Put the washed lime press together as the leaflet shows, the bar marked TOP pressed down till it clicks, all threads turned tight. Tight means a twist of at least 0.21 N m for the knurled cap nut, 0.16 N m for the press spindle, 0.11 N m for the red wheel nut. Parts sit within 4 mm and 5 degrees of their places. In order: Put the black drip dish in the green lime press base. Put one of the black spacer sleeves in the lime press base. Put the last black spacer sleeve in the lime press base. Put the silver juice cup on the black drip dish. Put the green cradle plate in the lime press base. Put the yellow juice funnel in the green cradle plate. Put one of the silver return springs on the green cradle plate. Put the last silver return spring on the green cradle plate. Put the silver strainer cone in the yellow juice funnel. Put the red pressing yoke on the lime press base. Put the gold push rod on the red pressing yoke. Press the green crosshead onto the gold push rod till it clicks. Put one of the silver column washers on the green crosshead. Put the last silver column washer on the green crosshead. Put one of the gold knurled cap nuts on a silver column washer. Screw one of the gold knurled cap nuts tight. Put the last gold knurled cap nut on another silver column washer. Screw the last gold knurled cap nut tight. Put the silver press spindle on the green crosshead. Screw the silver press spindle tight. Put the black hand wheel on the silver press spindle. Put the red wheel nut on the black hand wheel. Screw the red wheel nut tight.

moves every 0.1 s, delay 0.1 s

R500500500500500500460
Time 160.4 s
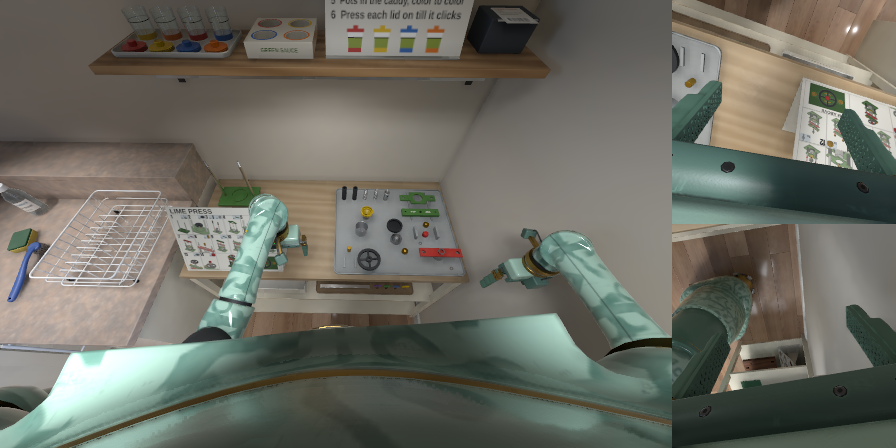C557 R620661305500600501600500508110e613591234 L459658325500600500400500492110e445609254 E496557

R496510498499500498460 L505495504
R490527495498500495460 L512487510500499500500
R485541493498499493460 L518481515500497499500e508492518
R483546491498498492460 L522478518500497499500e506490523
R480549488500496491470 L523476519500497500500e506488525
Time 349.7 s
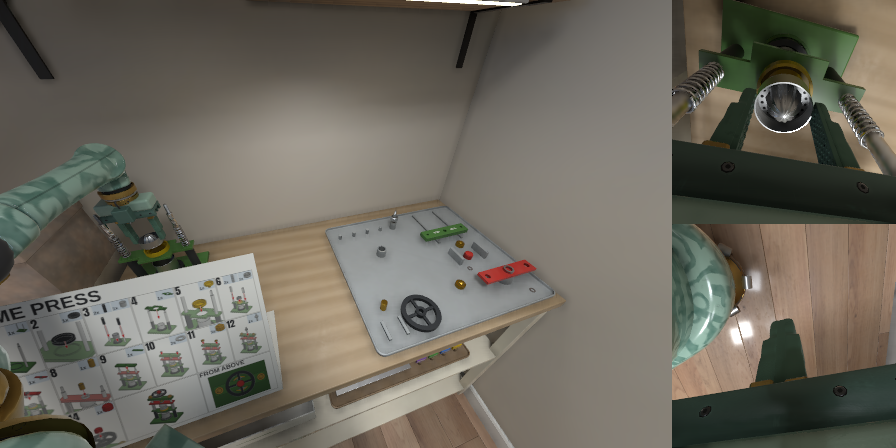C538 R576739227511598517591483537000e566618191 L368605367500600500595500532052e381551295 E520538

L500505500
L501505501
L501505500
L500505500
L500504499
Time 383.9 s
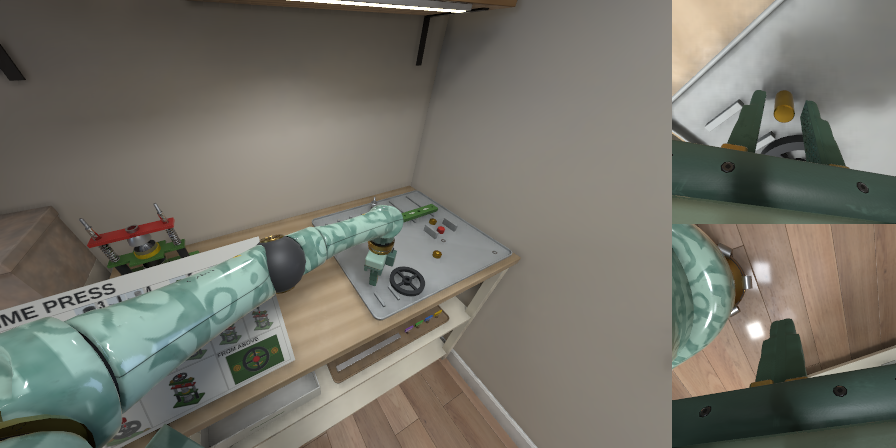C538 R576739227511598517591483537000e566618191 L527638361500600500540500591034e475570313 E520538

L500500499500500500497
hold
L499500500500500500497
hold
L500499500500500500497
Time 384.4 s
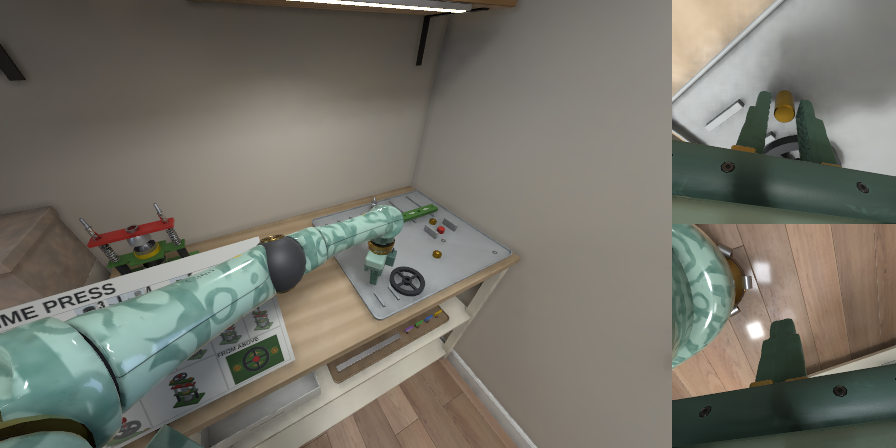C538 R576739227511598517591483537000e566618191 L527638361500600500540500591025e475570313 E520538

hold
L500499499500500500497
hold
L500500500500500500497
hold
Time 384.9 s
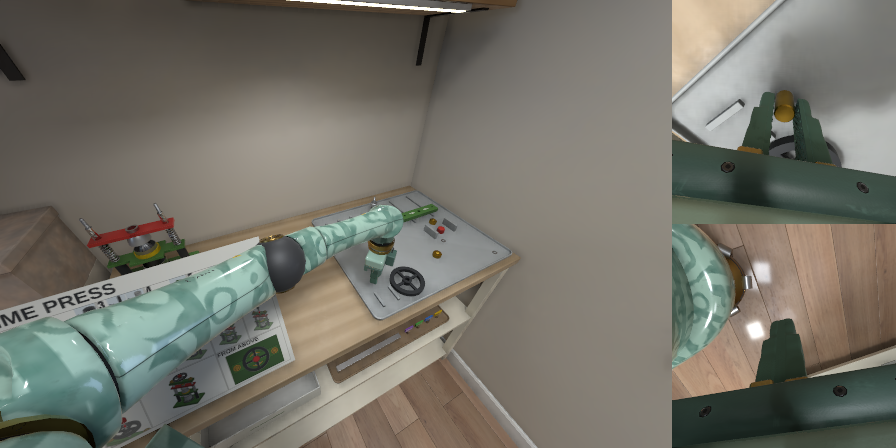C538 R576739227511598517591483537000e566618191 L527638361500600500540500591019e474570313 E520538

L500500500500500500497
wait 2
L500499500
L500495500
L500490500
L499484500
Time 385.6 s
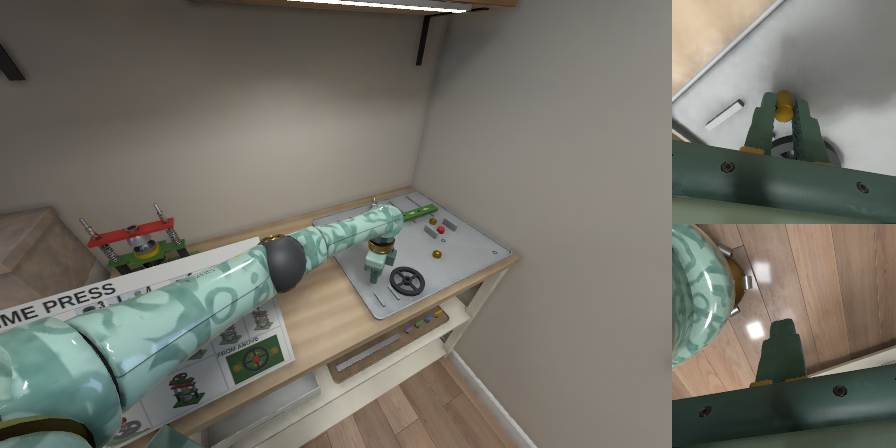C538 R576739227511598517591483537000e566618191 L527637361500600500540500591017e475569313 E520538

L499482500
L500487500
hold
L500499499
hold
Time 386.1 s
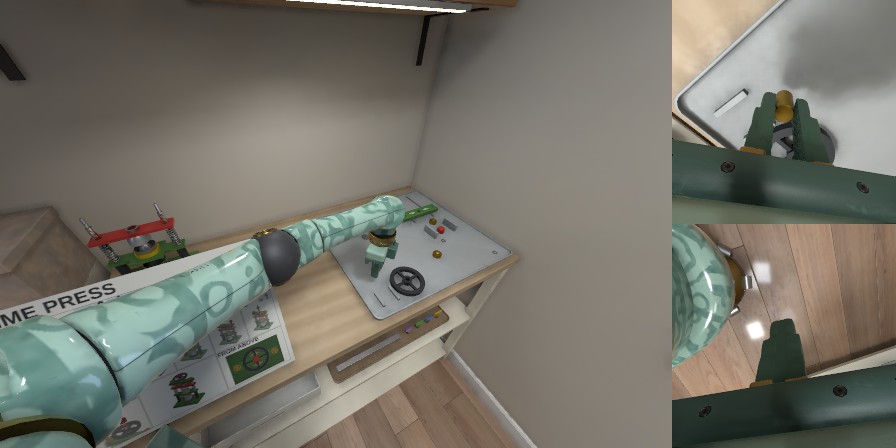C538 R576739227511598517591483537000e566618191 L527631361500600500540500591017e472568315 E520538

hold
L497482505
L493465511
L484455517e485478513
L476455518e479478514
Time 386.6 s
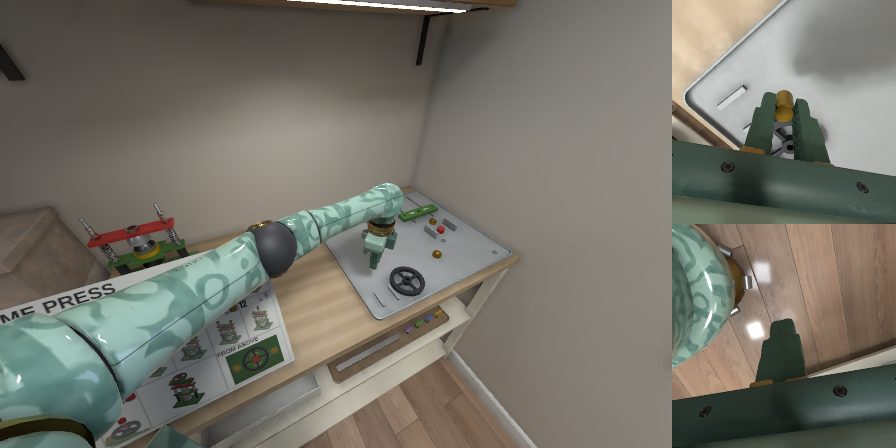C538 R576739227511598517591483537000e566618191 L525622364500600500540500592017e471565316 E520538

L467457519
L461461517
L456466514
L453470512
L451472510500499501500
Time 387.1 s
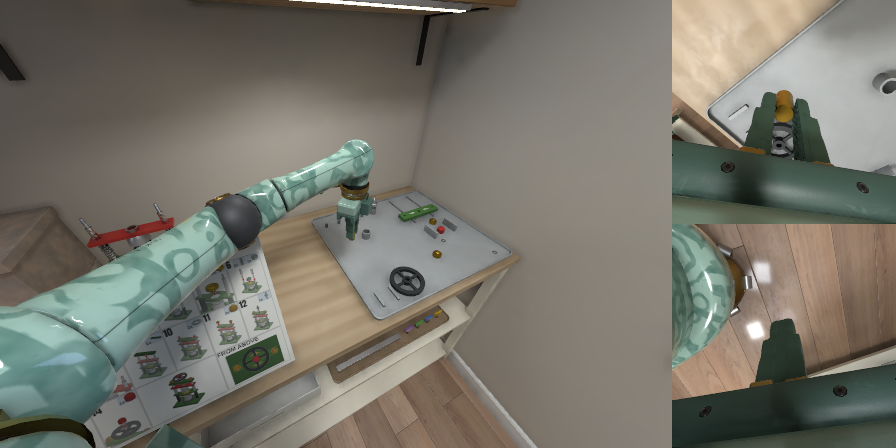C538 R576739227511598517591483537000e566618191 L507602372500600500540500591017e455556323 E520538

L449474508
L448476505
L447478504
L446480503
L446482502
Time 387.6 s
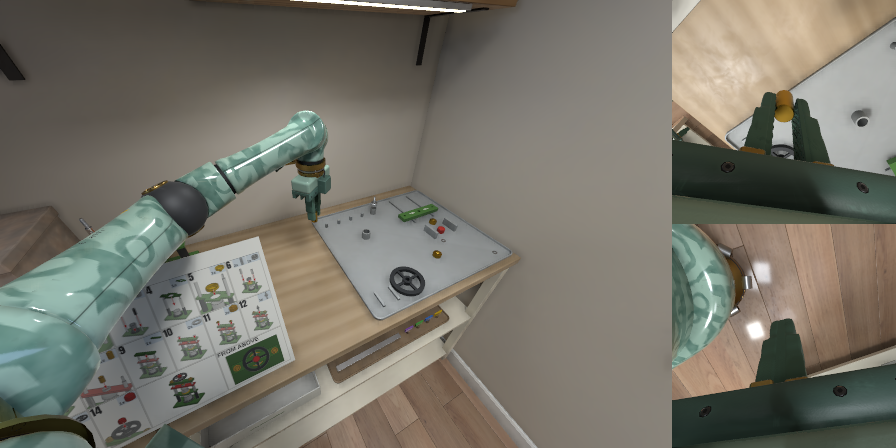C538 R576739227511598517591483537000e566618191 L480589375500600501540499592017e433551325 E520538

L445483500
L445483499
L444485499
L444486498
L444488497
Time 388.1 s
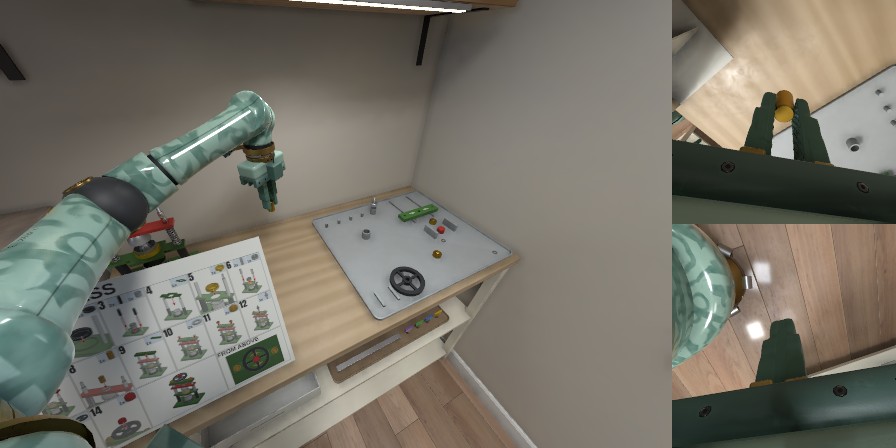C538 R576739227511598517591483537000e566618191 L452581375500600501540500592017e413547320 E520538

L444488497
L444489496
L445490495
L444492494
L444493494
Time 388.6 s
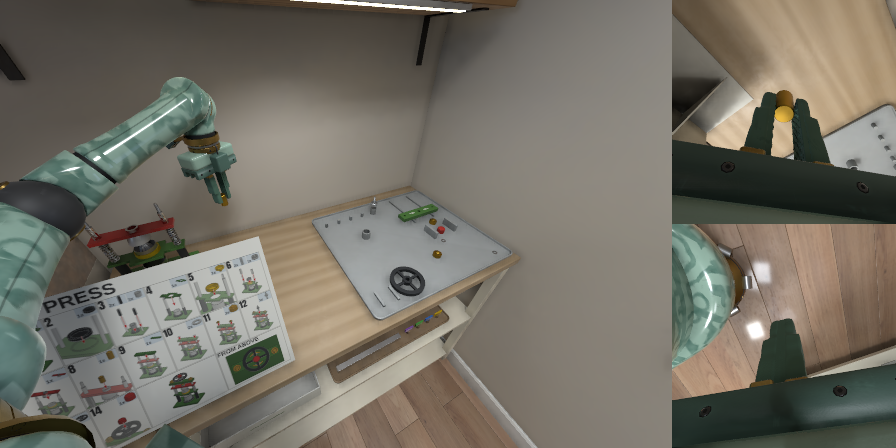C538 R576739227511598517591483537000e566618191 L423576373500600500540500592017e396544311 E520538

L444494494
L444495493
L444497492
L444499492500499500500
L444502492
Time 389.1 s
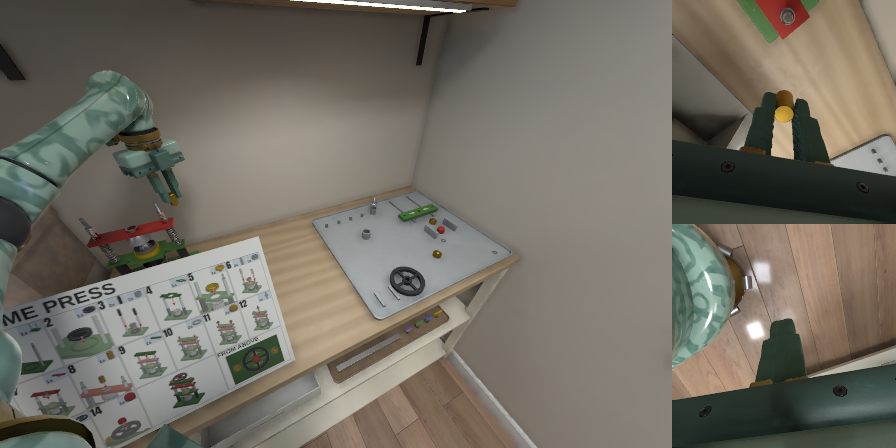C538 R576739227511598517591483537000e566618191 L393573369500600500540500592017e386543302 E520538

L446505492
L450510491
L456514492
L469518494
L482519497
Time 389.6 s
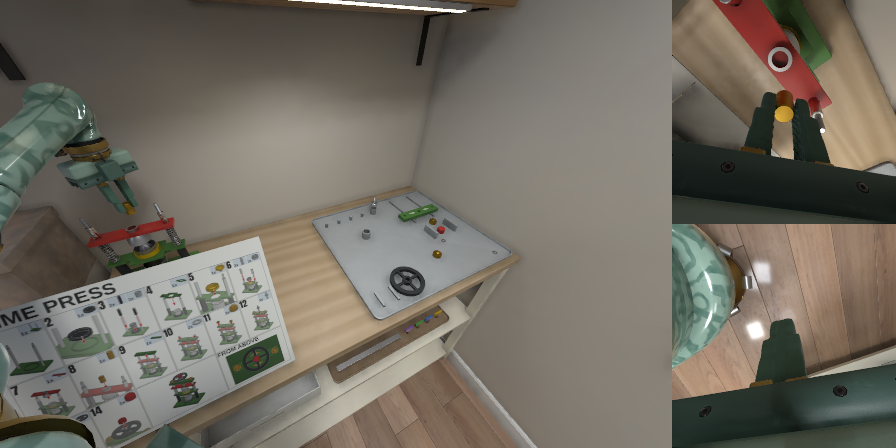C538 R576739227511598517591483537000e566618191 L367579365501600500539500592017e382543297 E520538

L492513499
hold
hold
hold
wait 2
L502499499
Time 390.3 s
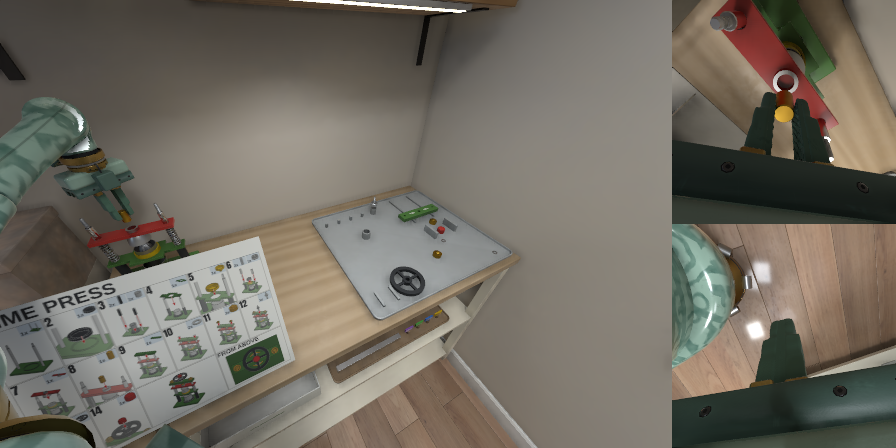C538 R576739227511598517591483537000e566618191 L364583364500600500539500592017e380545296 E520538

hold
hold
hold
L500500500
L499501500
L498503501
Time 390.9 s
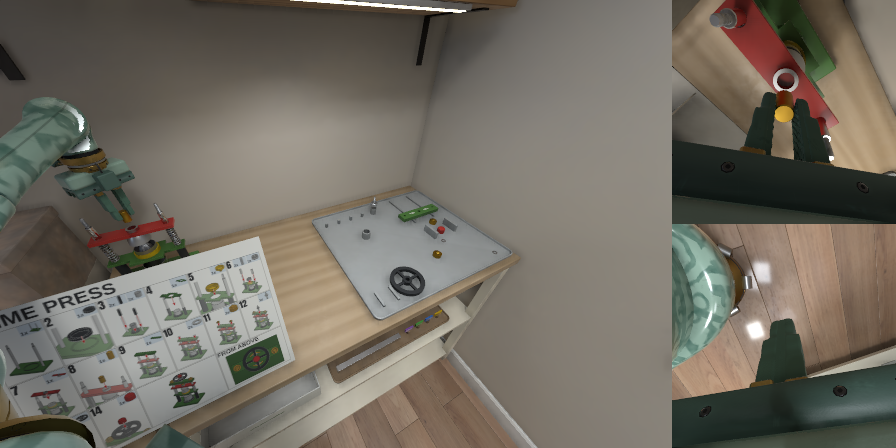C538 R576739227511598517591483537000e566618191 L365583364500600500539500592017e380545295 E520538

L498505501
L498505501
L498505500
L498504500
L498504500
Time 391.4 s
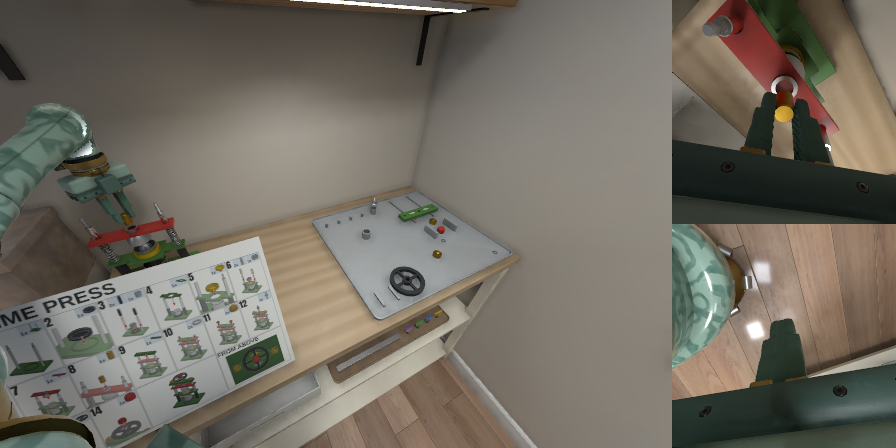C538 R576739227511598517591483537000e566618191 L363586365500600500539500592017e381545296 E520538

L499505501
L499505501
L499505500
L500503499
L500502499
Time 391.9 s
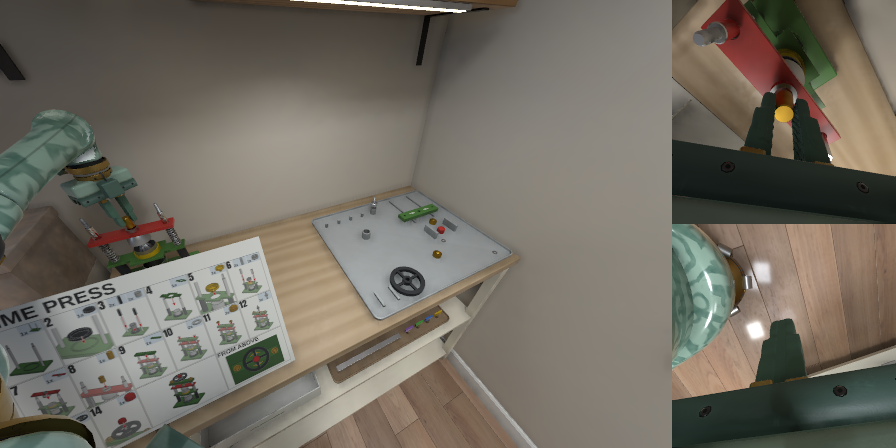C538 R576739227511598517591483537000e566618191 L363589365500600500539500592017e381546296 E520538

L500502500
L500502500
L500502500
L500503499
L500503499
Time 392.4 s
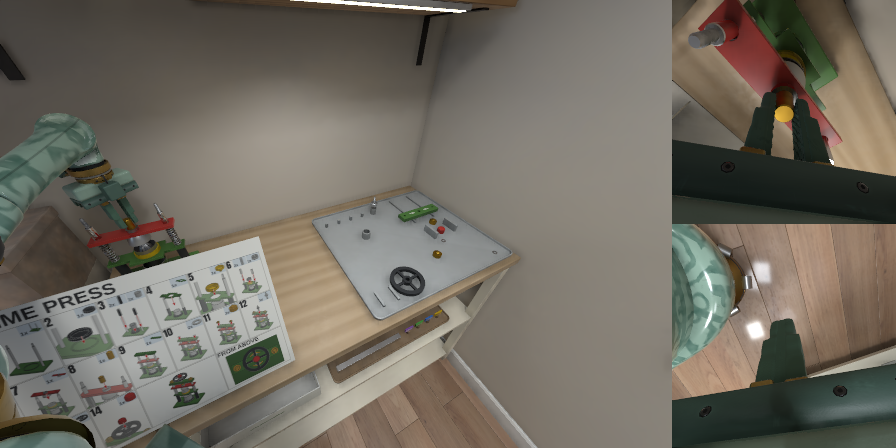C538 R576739227511598517591483537000e566618191 L363590365500600500539500592017e381547296 E520538

L500502499
L500502500
L501502500
L500499500
L500499500
hold
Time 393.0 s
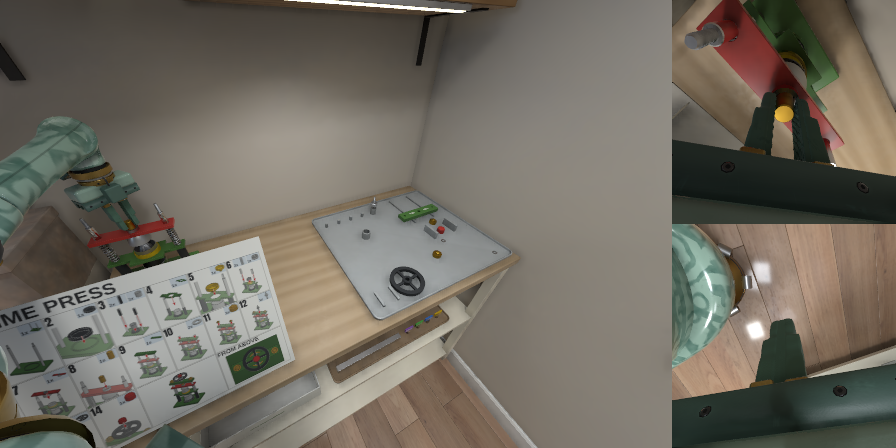C538 R576739227511598517591483537000e566618191 L363591365500600500539500592017e380547296 E520538

hold
hold
hold
L500500500500500500513
hold
hold
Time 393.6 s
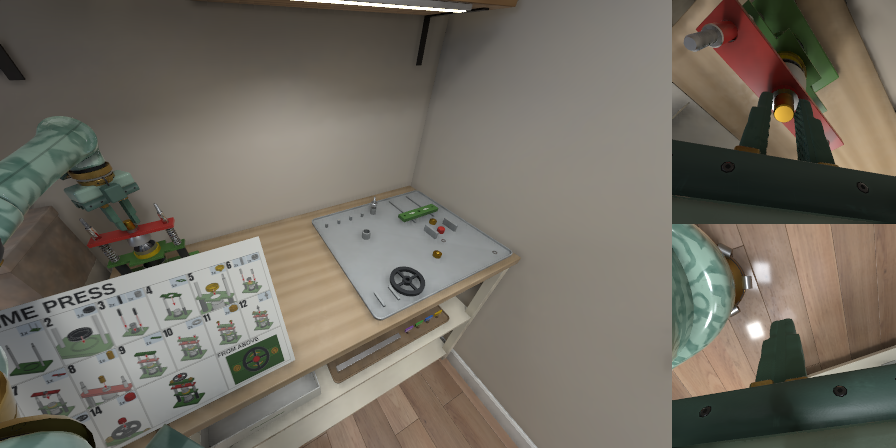C538 R576739227511598517591483537000e566618191 L363591365500600500539500592030e381547296 E520538

hold
hold
L500494500
L500487500
L500478499
L500469499
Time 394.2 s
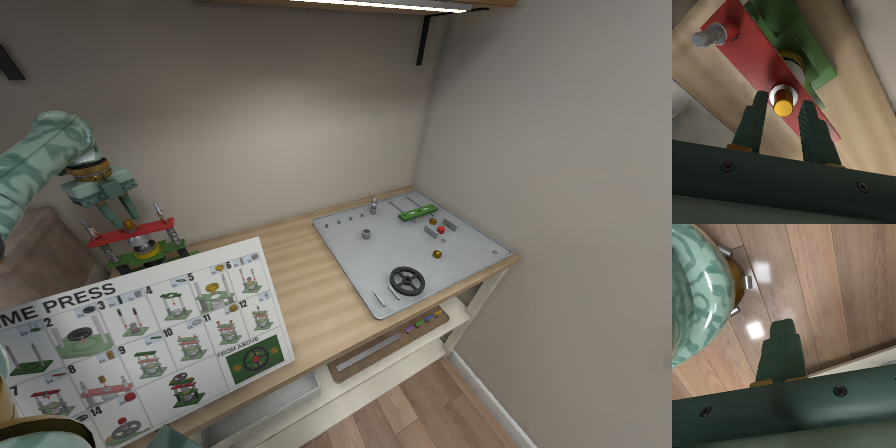C538 R576739227511598517591483537000e566618191 L363588365500600500539500592030e381546296 E520538

L500464500
L500464500
L501475500
L500489500
hold
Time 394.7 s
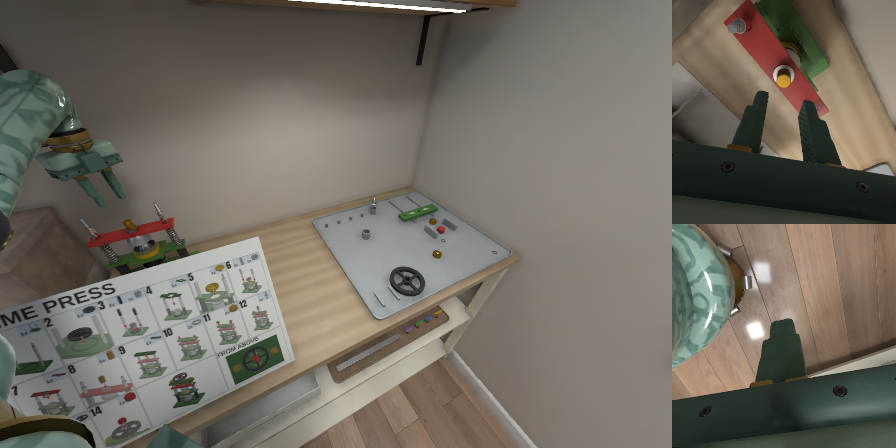C538 R576739227511598517591483537000e566618191 L363572365500600500539499592030e383541300 E520538

hold
hold
B501499500
B503498499
B506495498
B510493497
